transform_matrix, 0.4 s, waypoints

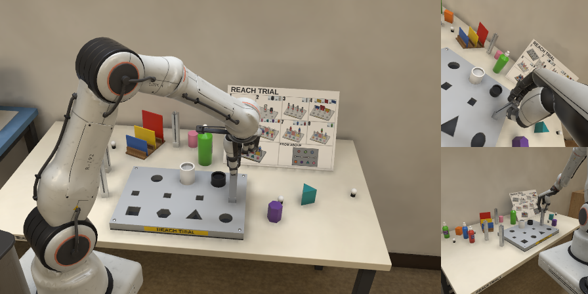R 614 -218 933, 2 1 -100, 97 22 2, 17, tips 21 45 177, 33 84 179, 9 84 178, -14 61 80, -31 60 72. Base. Camera -450 -491 1736, 80 24 -56, 30 -95 2
matrix: -0.224 0.975 0.017 0.614 0.975 0.223 0.007 -0.218 0.003 0.018 -1.000 0.933; gripper: 0.017; thumb: 0.021 0.045 0.177; index: 0.033 0.084 0.179; middle: 0.009 0.084 0.178; ring: -0.014 0.061 0.080; little: -0.031 0.060 0.072
base: 0.000 0.000 0.000

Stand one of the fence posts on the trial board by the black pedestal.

matrix: -0.224 0.974 0.017 0.614 0.975 0.224 0.007 -0.218 0.003 0.018 -1.000 0.923; gripper: 0.003; thumb: 0.025 0.080 0.163; index: 0.030 0.064 0.171; middle: 0.008 0.069 0.171; ring: -0.014 0.061 0.079
